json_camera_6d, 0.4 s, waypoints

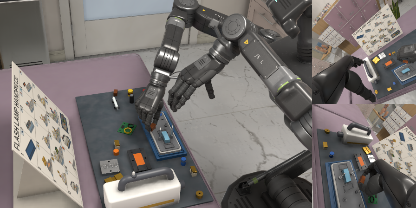R -13 70 1368, -3 80 60, -52 51 -69, 9, tips 15 30 124, 15 66 125, 7 44 66, -10 41 58, -21 40 53. L 97 -14 1106, -3 80 60, 94 -18 28, 96, tips 15 12 123, 21 -106 124, 4 -106 125, -13 -107 122, -28 -104 102. Camera 950, 3 -80 -60
{"right": {"position": [-0.013, 0.070, 1.368], "rotation": [0.853, 0.333, -0.402, -0.521, 0.505, -0.688], "gripper": 0.009, "thumb": [0.015, 0.030, 0.124], "index": [0.015, 0.066, 0.125], "middle": [0.007, 0.044, 0.066], "ring": [-0.010, 0.041, 0.058], "little": [-0.021, 0.040, 0.053]}, "left": {"position": [0.097, -0.014, 1.106], "rotation": [-0.329, -0.572, 0.752, 0.944, -0.175, 0.279], "gripper": 0.096, "thumb": [0.015, 0.012, 0.123], "index": [0.021, -0.106, 0.124], "middle": [0.004, -0.106, 0.125], "ring": [-0.013, -0.107, 0.122], "little": [-0.028, -0.104, 0.102]}}

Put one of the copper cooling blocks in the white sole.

{"right": {"position": [0.013, 0.068, 1.379], "rotation": [0.466, 0.541, -0.701, -0.885, 0.263, -0.385], "gripper": 0.000, "thumb": [0.016, 0.044, 0.120], "index": [0.017, 0.053, 0.121], "middle": [0.007, 0.045, 0.063], "ring": [-0.010, 0.042, 0.056], "little": [-0.021, 0.040, 0.052]}, "left": {"position": [0.097, -0.014, 1.106], "rotation": [-0.329, -0.573, 0.751, 0.944, -0.175, 0.280], "gripper": 0.096, "thumb": [0.015, 0.012, 0.123], "index": [0.021, -0.106, 0.124], "middle": [0.004, -0.106, 0.125], "ring": [-0.013, -0.107, 0.122], "little": [-0.028, -0.104, 0.102]}}
